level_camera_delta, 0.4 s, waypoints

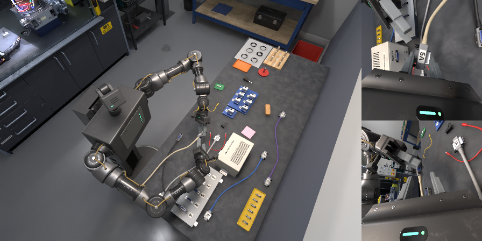R 104 1173 553, 6 32 95, 55 78 -30, 44. L 114 1183 629, -1 74 -68, -49 59 65, 35. Base. Camera 1332, -2 85 52, 100 2 0

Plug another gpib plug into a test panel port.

R494487506488513516499 L499499500500500500491 B500500500
